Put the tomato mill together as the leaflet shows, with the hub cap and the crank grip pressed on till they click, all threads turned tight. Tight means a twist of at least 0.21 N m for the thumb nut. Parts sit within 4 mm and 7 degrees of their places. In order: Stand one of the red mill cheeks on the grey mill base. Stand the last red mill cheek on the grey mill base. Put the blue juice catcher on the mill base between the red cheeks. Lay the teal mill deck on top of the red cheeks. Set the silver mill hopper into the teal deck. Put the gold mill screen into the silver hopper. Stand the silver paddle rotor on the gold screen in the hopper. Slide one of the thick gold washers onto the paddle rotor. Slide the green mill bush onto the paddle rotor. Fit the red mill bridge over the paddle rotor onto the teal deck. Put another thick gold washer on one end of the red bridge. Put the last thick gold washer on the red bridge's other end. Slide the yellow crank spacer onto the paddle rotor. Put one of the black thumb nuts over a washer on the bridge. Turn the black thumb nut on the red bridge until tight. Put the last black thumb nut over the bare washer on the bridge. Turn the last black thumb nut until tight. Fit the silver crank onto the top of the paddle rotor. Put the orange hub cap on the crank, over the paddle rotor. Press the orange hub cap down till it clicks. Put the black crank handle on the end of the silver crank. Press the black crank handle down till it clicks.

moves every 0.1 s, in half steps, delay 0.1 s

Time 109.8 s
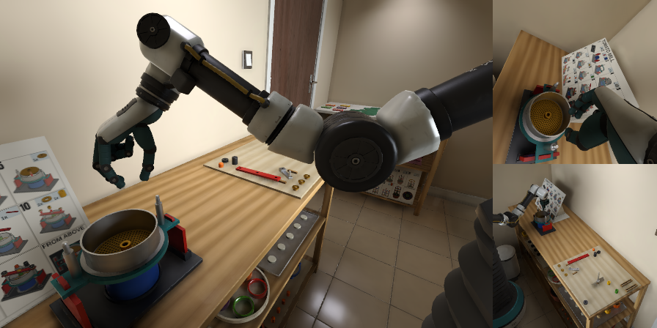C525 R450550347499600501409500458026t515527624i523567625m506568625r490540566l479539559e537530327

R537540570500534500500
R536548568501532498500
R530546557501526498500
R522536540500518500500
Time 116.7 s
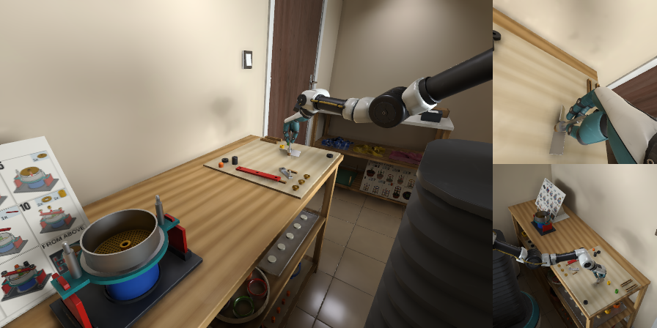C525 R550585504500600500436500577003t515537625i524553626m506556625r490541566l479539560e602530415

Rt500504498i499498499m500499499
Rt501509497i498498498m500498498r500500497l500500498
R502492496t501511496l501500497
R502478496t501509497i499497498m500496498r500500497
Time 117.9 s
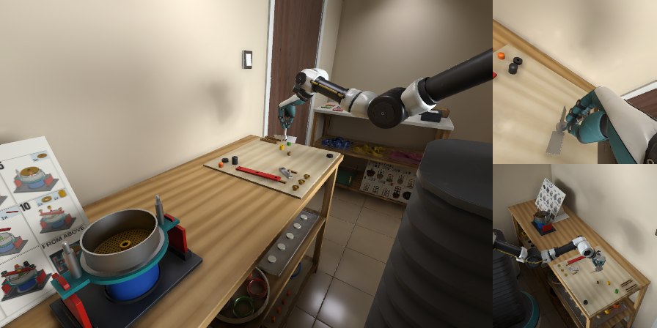C525 R539564494500600500423500563000t516539624i524551625m506556625r490541558l479540553e598530412

R430456439500466500500m500495497r500501498l500501499
R431456438500466500500
R431456438500466500500
R444464448500472500500
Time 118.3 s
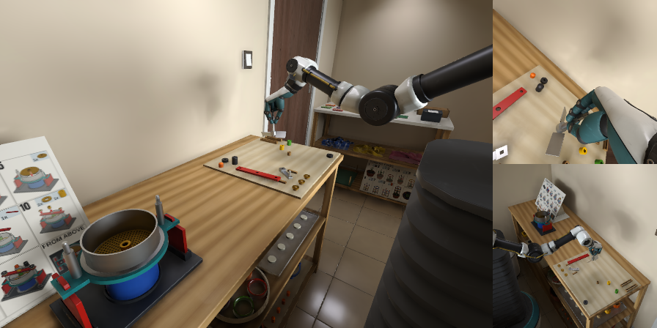C525 R524556482500600501409500542000t516539624i524551625m506556625r490542556l478541551e589526409

R458472462500478500500
R477484477
R493490491
R502496496497500501500
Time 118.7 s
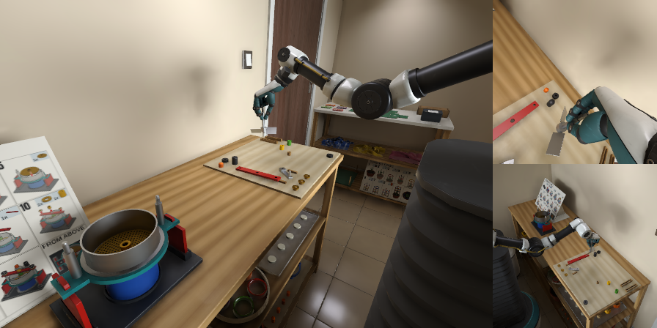C525 R516552476500600501405500530000t516539624i524551625m506556625r490542556l478542551e585524408

hold
R502496496500500500500t499507498r499501500
hold
hold
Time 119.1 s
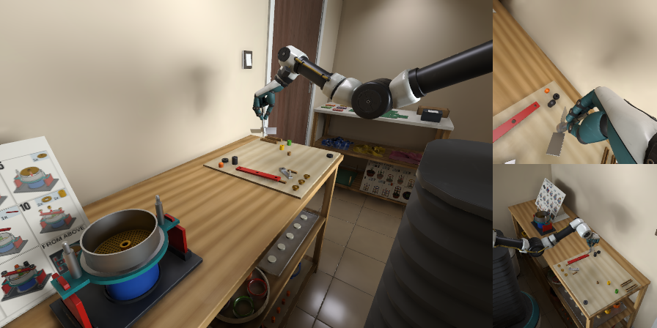C525 R516552476500600500405500530000t516539624i524551625m506556625r490543556l478542551e585523408

B500500501
B498503510
B495508526
B491513544
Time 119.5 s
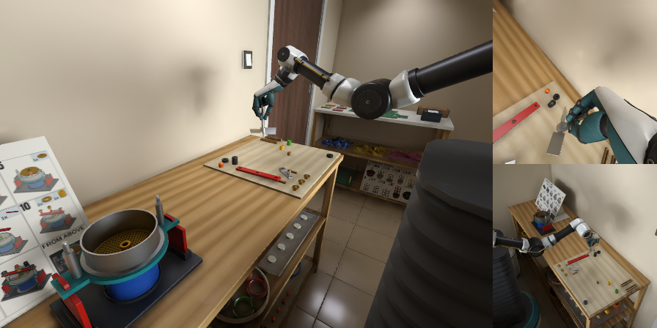C525 R514552474500600500404500528000t515539624i524551625m506556625r490543556l478542551e582524406

B488517557
B486519565
B487518564
R504496502 B488517559
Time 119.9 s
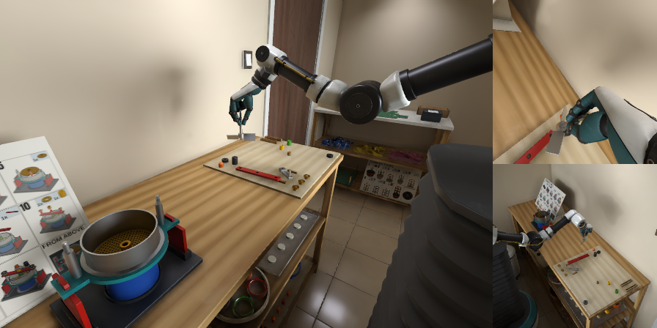C525 R488552446500600500401500512000t515539624i524551625m506556625r490543556l478542551e567524391

B491513545
B495508527
Rt498507498m500494498 B498503513
B498505515
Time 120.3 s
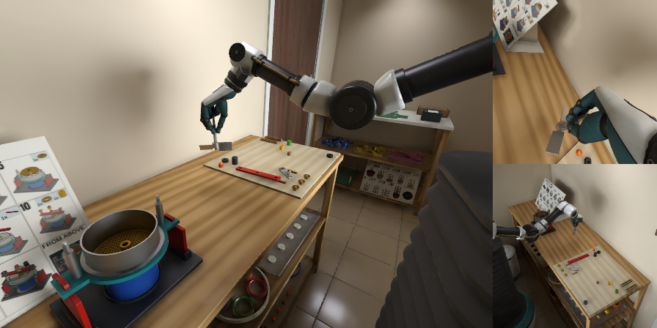C525 R474552426500600500400500500000t515539624i524551625m506556625r490543556l478542551e560523383

B497510531
B495517549
B493521560
B492523564
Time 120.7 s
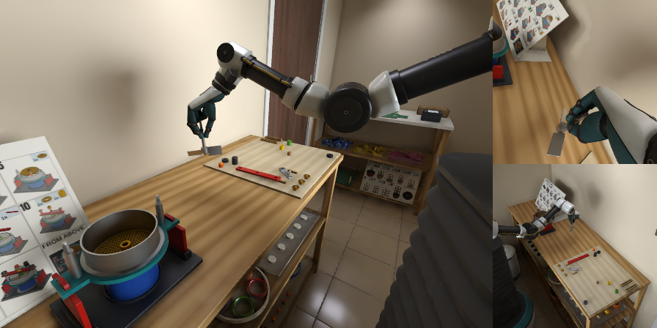C525 R462552408500600500400500490000t515539624i524551625m506556626r490543556l478542551e550523370

B493522562
Ri500499500m500494497 B494518554
B496513539
B498507521
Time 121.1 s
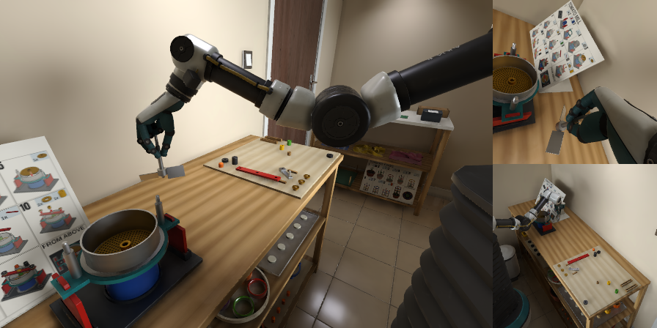C525 R446552372500600500404500474000t515539624i524551625m506556626r490543556l478542551e540523352

hold
hold
hold
hold
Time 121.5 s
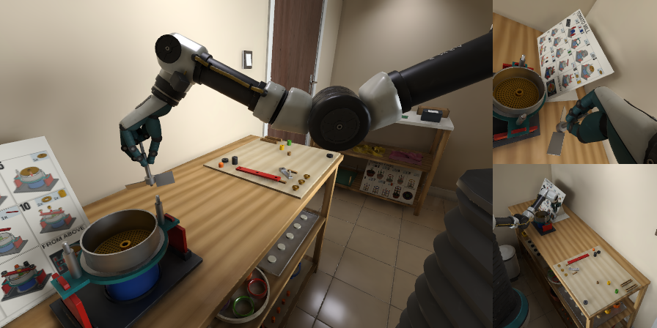C525 R444552369500600500404500472000t515539624i524551625m506556625r490543556l478542551e539523351

hold
hold
hold
hold
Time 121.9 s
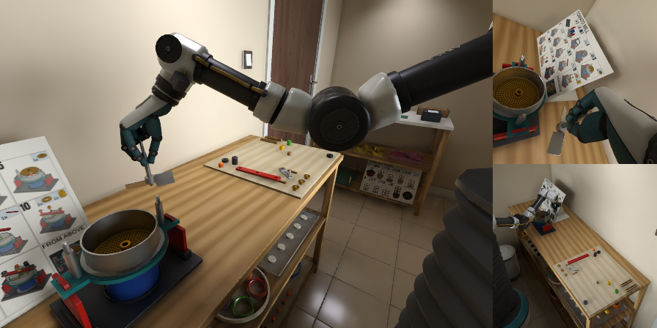C525 R444552368500600500404500472000t515539624i524551625m506556625r490543556l478542551e539523351

R502480479499490502500
R503462458499482502500
R503448438499472502500
R502446429499468502500
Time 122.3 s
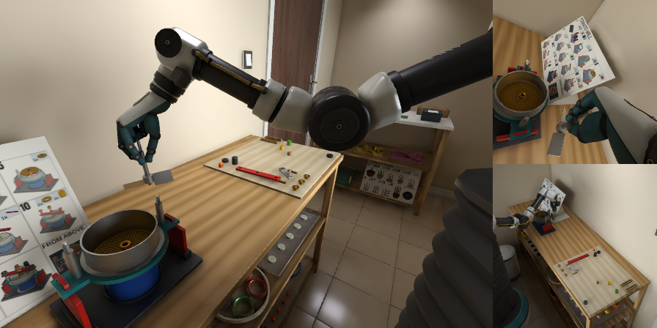C525 R444546361499600499408499461000t515539624i524551625m506556625r490543556l478542551e538522348

R502452425497466503500
R503462427497466503500
R503480427497464501500
R503498427497466501500
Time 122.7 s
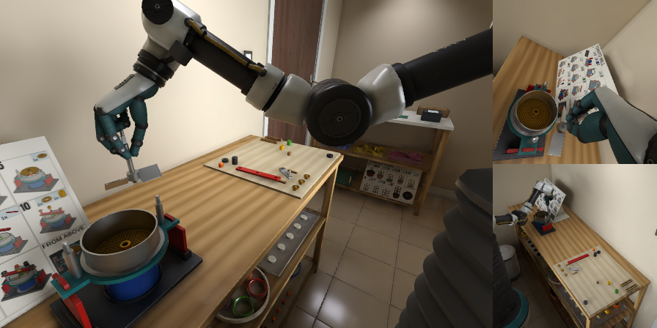C525 R444540348498600498419497442000t515539624i524551625m506556625r490543556l478542551e535518343

R503524432497468501500
R504546441497472501500
R503562458497480501500
R503564477499490502500
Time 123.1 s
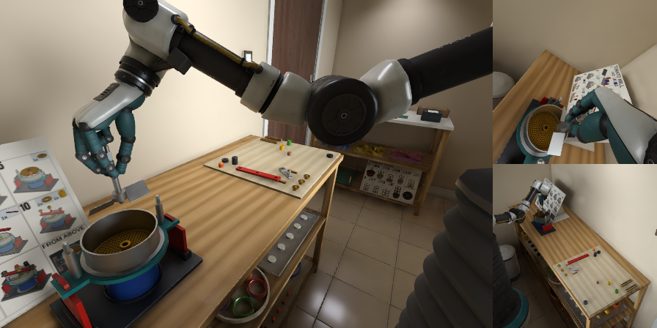C525 R444547335498600495434495425000t515539624i524551625m506556625r490543556l478542551e534518339

R505560489
R502548494
R502526496
hold
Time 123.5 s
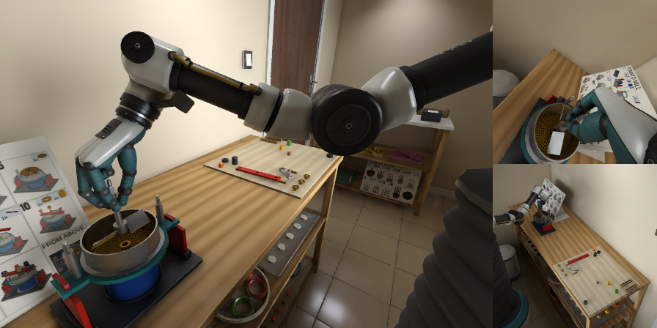C525 R444559333498600495436495424000t515539624i524551625m506556625r490543556l478542551e536521338

hold
hold
R503498499498504499500
R502504501496508498500
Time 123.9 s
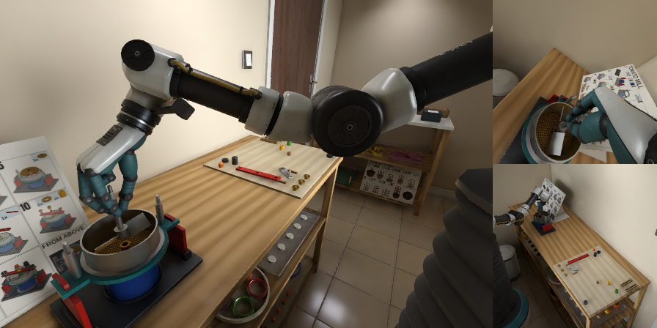C525 R444559333497600495435495424000t515539624i524551625m506556625r490543556l478542551e536521338

R502510501
R503514499500504500500
R503516497
R503516497
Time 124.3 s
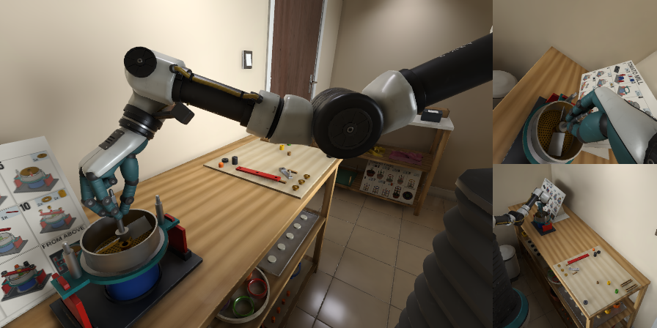C525 R444562333498600494432494427000t515539624i524551625m506556625r490543556l478542551e537523338

R503508499
hold
hold
R503496497
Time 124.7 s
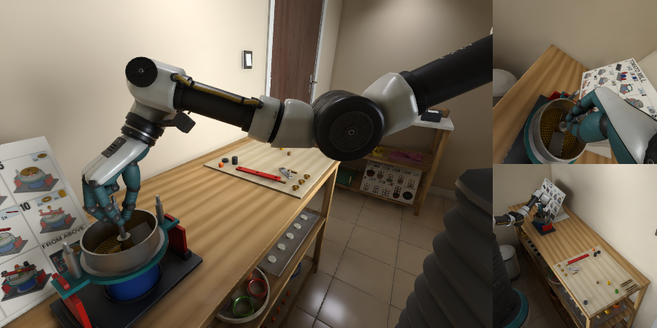C525 R444565333498600494432494427000t515539624i524551625m506556625r490543556l478542551e537523338

Rt499505498m500495497
R502498496t500502499i500499500m500498499
Rt500499500i500501500m500501500
Rt500497500i500504500m500503500
Rt500495500i500506500m500505500
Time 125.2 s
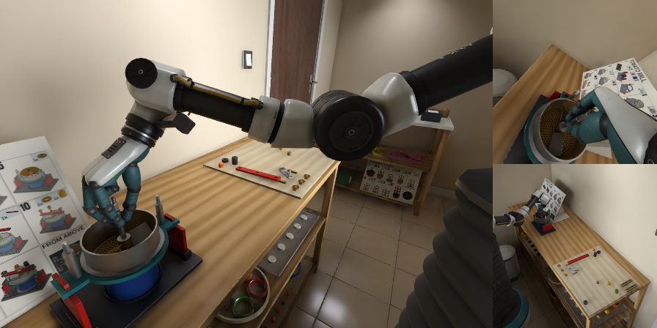C525 R444565333498600494432494427004t515537624i524553625m506558625r490543556l478542551e537523338

Rt500488500i501517500m500512500r500498503l500499502
R503492499t500491500i500513500m500508500r500499503l501498506
R503466499i499508500m500504500r500498506l500499504
R503436499t500499500i499501500r500500504
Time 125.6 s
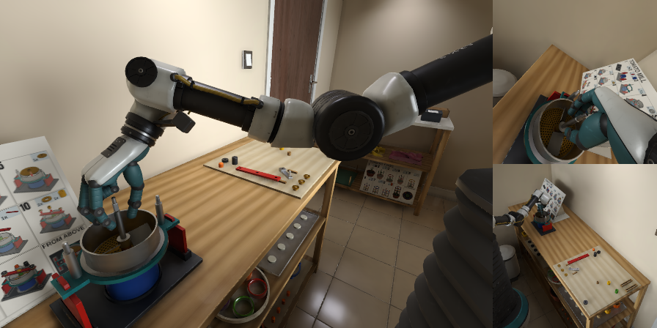C525 R444563333498600494432494427025t515527624i524567625m506567625r490541560l478540556e537523338

R502422496r500500504l500500502
R503430497r500500502
R503456497r500500502
Rr500500502l501500501
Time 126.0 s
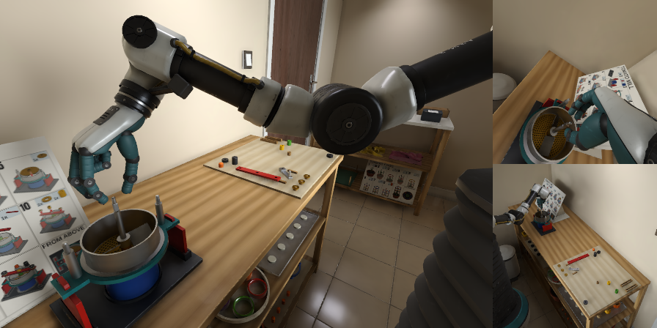C525 R444549333497600494432494427024t515527624i524566625m506567625r490541564l478540558e535520338

Rl501500501
R501496498r500499501
R504492500t500494500i500505500m500505500r500499501l500499501
R520480513500496500500
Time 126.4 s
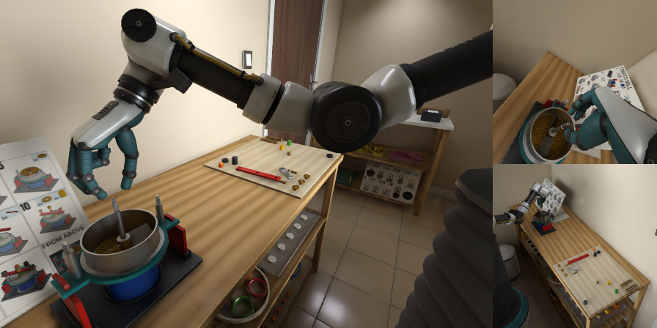C525 R444549333498600494432494427026t515526624i524567625m506568626r490540566l479539559e535520338

R539470532501490498500
R559482554501486498500
R575506567501482498500i500501500
R585526576501480498500
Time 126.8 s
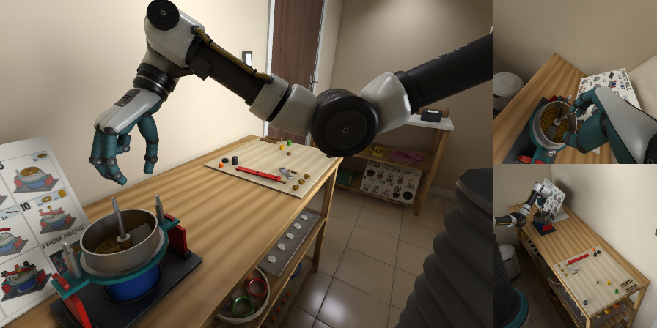C525 R458548345499600494441495420035t515522624i524572625m506572626r490540566l478539559e540526346

R583530575503480499500
R583532575503480499500
R584532573501480498500
R583532575501480498500
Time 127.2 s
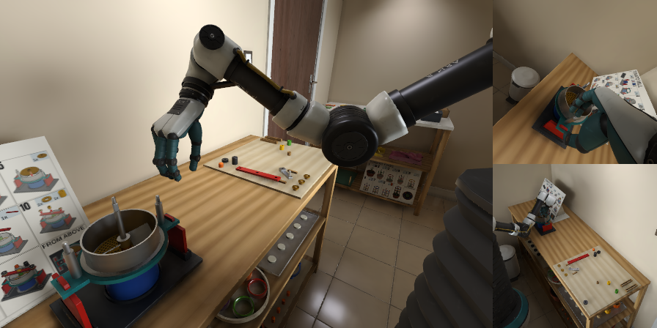C525 R472554359500600496451496413035t515521624i524572625m506572626r490540566l478539559e552535361

R581532574500480500500
R581532574500480500500
R582532572501480498500
R584532573503480499500
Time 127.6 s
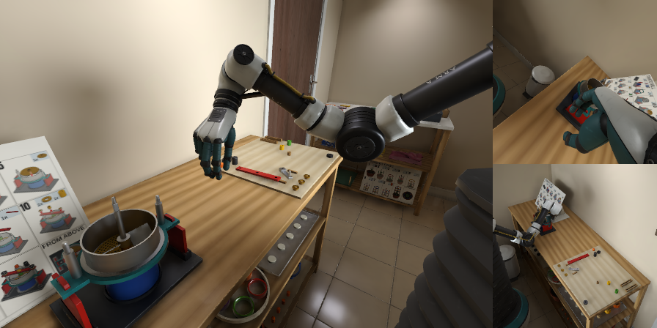C525 R489561375500600496464497407035t515521624i524572625m506572626r490540566l478539559e566538377

R582530572502480501500
R581530574502480501500
R581532574501480498500
R582532572501482498500
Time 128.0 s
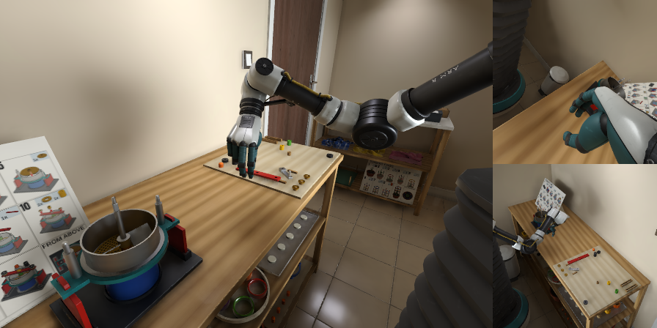C525 R506568391500600498478498402035t515521624i524572625m506572626r490540566l478539559e581535391

R582532572503482499500
R583530575502480501500
R583530575502480501500
R582532572502480501500
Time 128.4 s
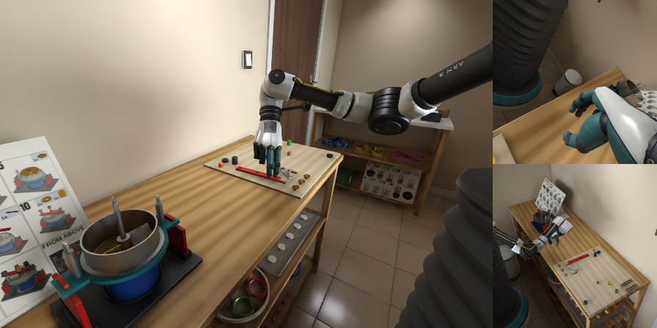C525 R523576407500600499492499400035t515521624i524572625m506572626r490540566l478539559e594528400

R580532572503480499500
R575534567501482498500
R568534560503484499500
R550540541502488501500
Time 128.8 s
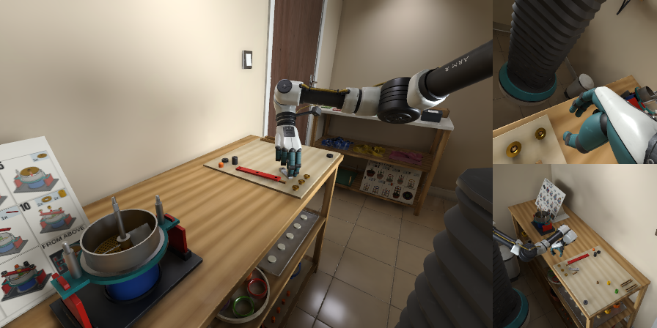C525 R539584421500600500505500400035t515521624i524572625m506572626r490540566l478539559e600524404

R529540523502492501500
R512526507
hold
R502498496
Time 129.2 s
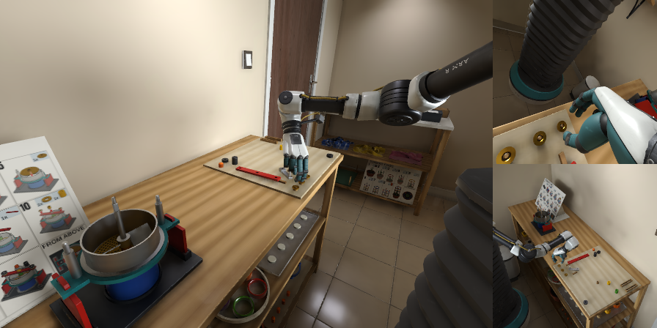C525 R543590425500600500508500400035t515521624i524572625m506572626r490540566l478539559e600525403

hold
R502500496
R499514497
R500530496
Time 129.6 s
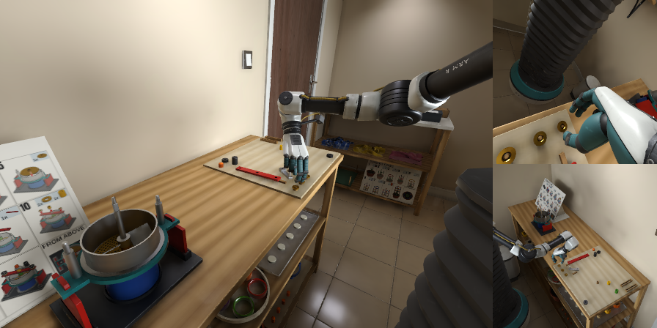C525 R543591425500600500508500400035t515521624i524572625m506572626r490540566l478539559e599526402

R500534496
R502528496
R501522498
R501518498500500500500t500505500i500495500m500495500
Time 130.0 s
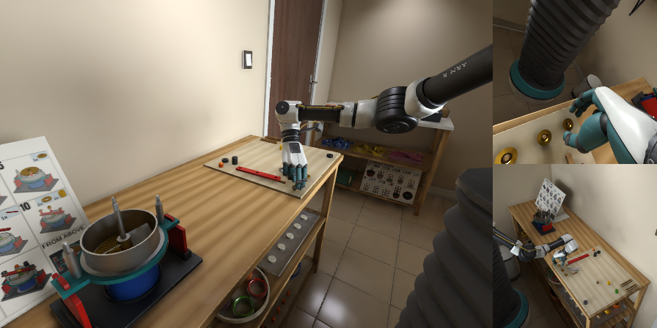C525 R543598424500600500508500400035t515521624i524572625m506572626r490540566l478539559e596530399

R502510496
R502502496t500505500i500495500m500495500
Rt500504500i500495500m500494500
R501496498t500504500i500495500m500495500
